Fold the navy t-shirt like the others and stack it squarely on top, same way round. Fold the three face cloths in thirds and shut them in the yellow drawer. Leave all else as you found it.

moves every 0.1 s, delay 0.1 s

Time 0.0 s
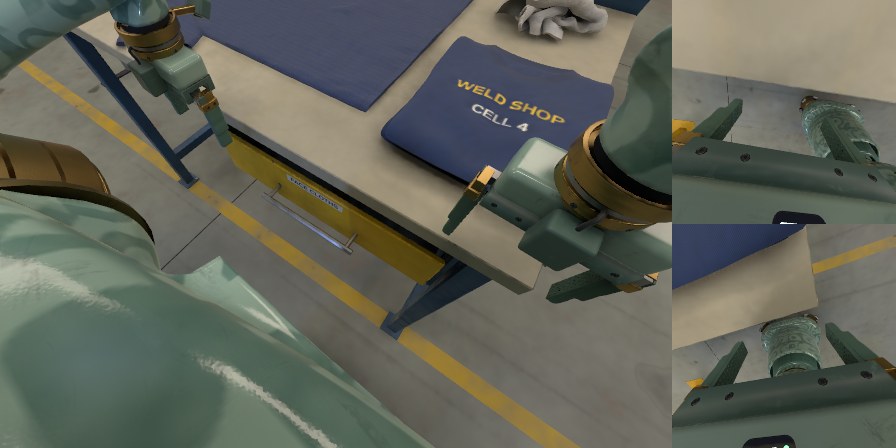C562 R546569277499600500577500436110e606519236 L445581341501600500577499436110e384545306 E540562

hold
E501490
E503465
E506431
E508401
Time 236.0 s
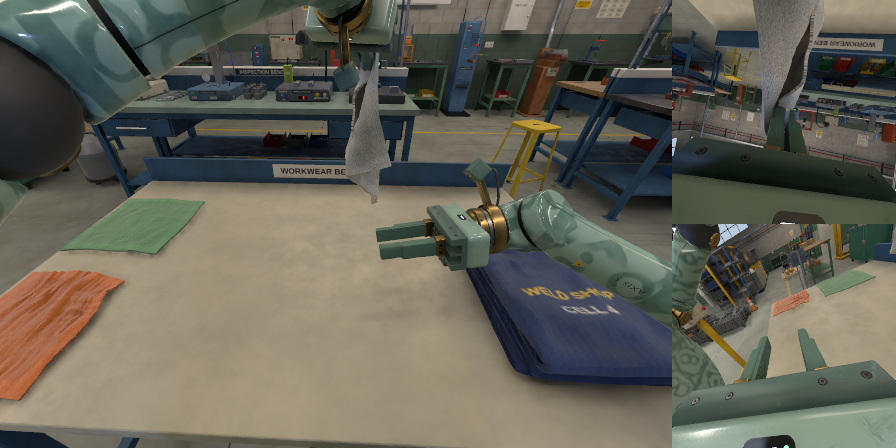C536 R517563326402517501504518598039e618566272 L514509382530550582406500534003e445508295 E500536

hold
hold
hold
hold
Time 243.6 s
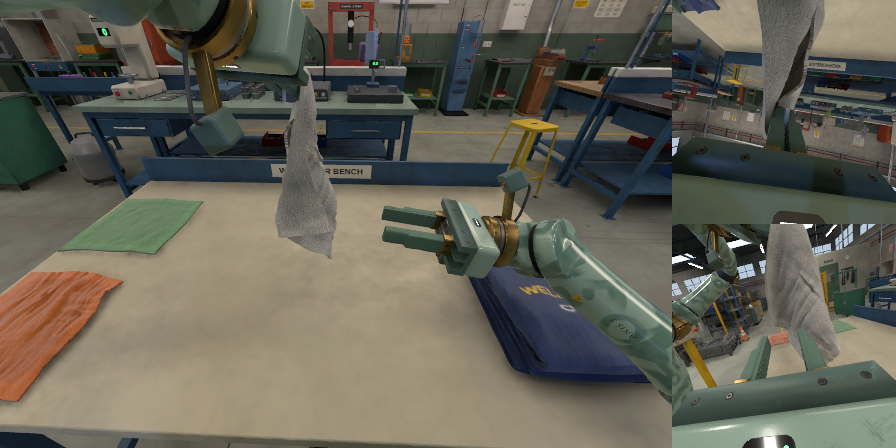C536 R518553326402488513513500599039e614584265 L490513339529550582406499534003e405503281 E500536

hold
hold
hold
hold
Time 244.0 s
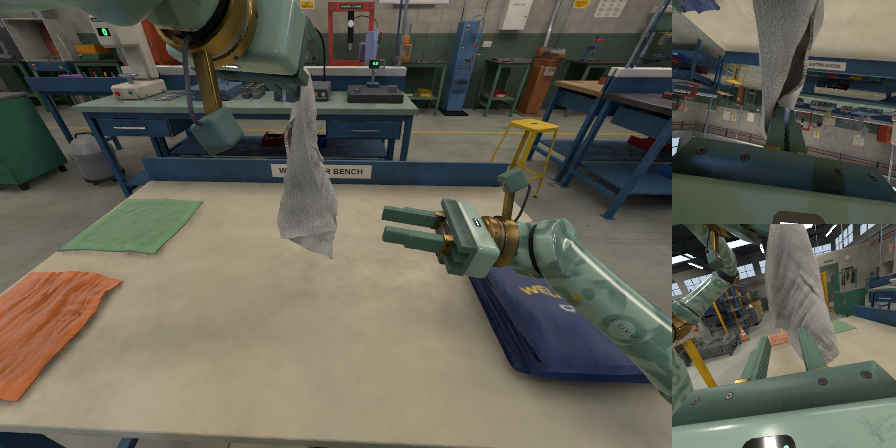C536 R518553326402488513513500599039e614584265 L490513339529550582406499534003e405503281 E500536

hold
hold
hold
hold
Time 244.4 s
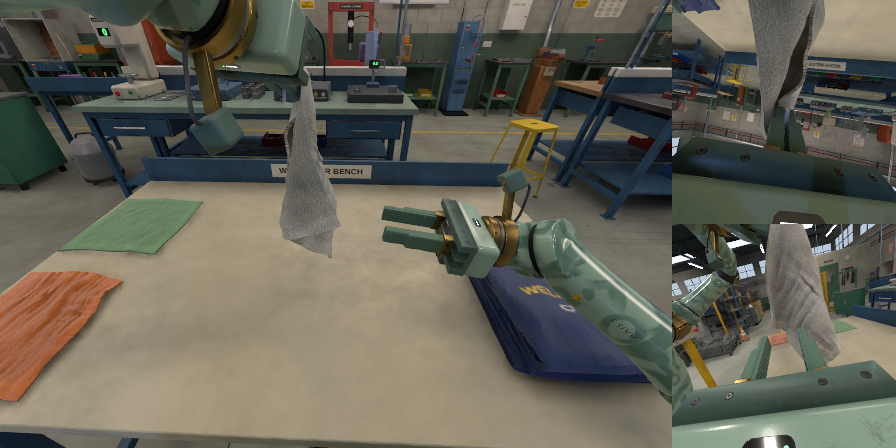C536 R518553326402488513513500599039e614584265 L490513339529550582406499534003e405503281 E500536

hold
hold
hold
hold
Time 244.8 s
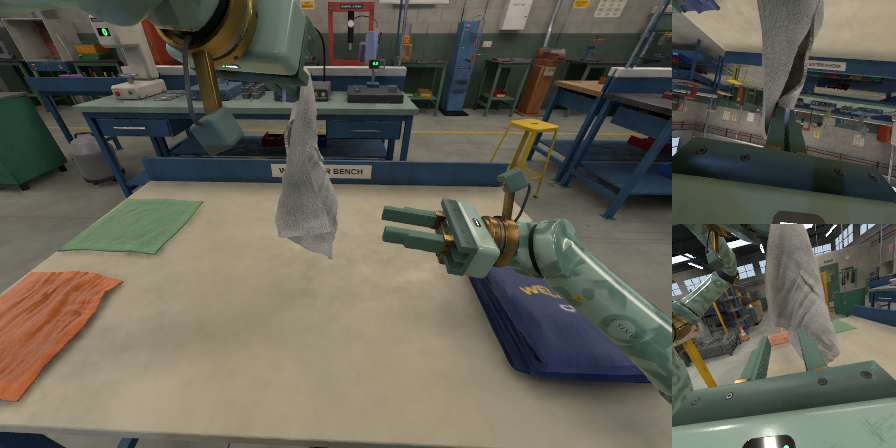C536 R518553326402488513513500599039e614584265 L490513339529550582406499534003e405503281 E500536

hold
hold
hold
hold
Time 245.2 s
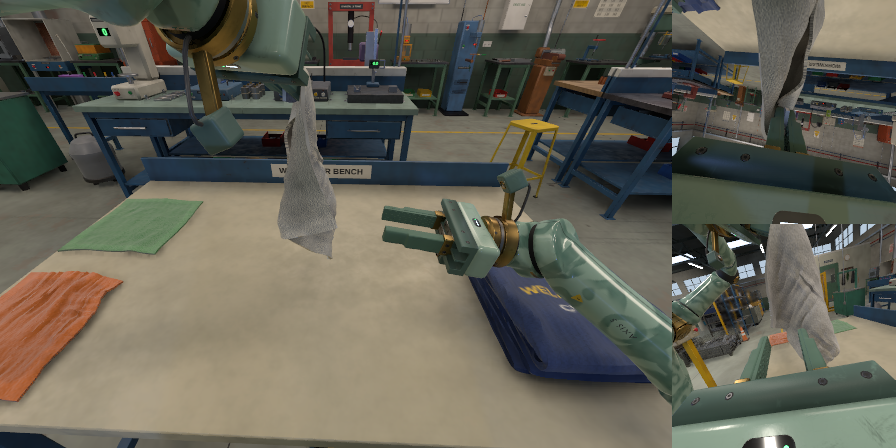C536 R518553326402488513513500599039e614584265 L490513339529550582406499534003e405503281 E500536

hold
hold
hold
hold
hold
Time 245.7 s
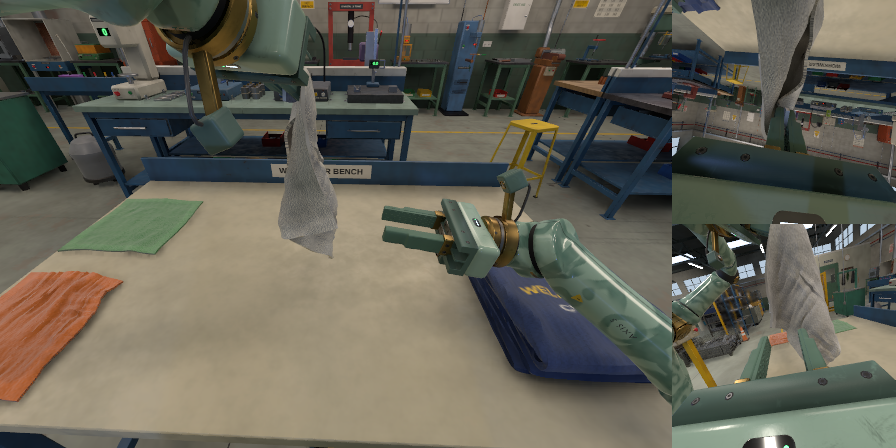C536 R518553326402488513513500599039e614584265 L490513339529550582406499534003e405503281 E500536

hold
hold
hold
hold
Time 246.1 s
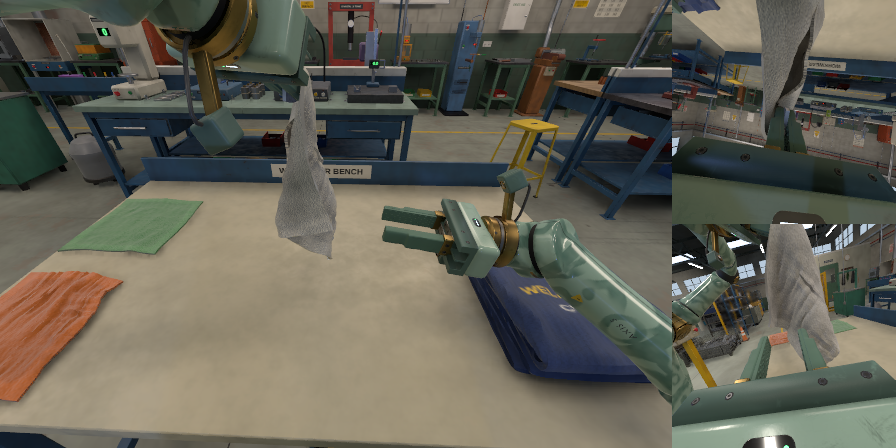C536 R518553326402488513513500599039e614584265 L490513339530550582406499534003e405503281 E500536

hold
hold
hold
hold
